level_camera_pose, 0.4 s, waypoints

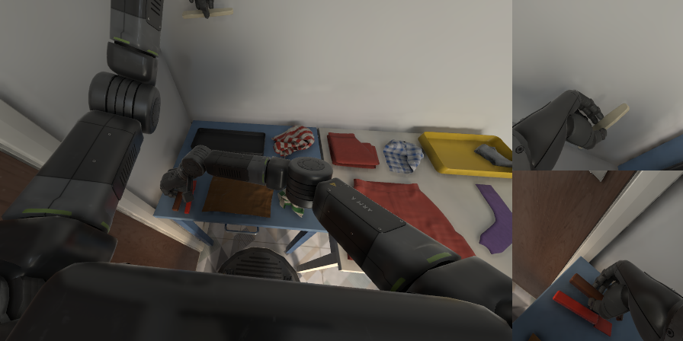R -286 579 271, -9 100 0, -100 -9 -4, 15, tips 16 31 124, 21 62 125, 4 61 125, -12 59 122, -28 59 109. L -132 146 621, 2 97 26, -8 26 -96, 16, tips 14 -30 124, 21 -61 125, 4 -60 125, -13 -55 121, -28 -58 109. Base. Head 5 55. Camera 1377, 0 84 54, 100 0 0
R429645318491600500400491496015t500500500i500500500m500500500r500500500l500500500 L467536405502597526492526404016t500500500i500500500m500500500r500500500l500500500 B500500500 E500500

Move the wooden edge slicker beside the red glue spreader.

R428647318491600500400491496001t498513496i500492497m500497499r500498499 L467536405502597526492526404001t499486496i499507498m500505498r500501500
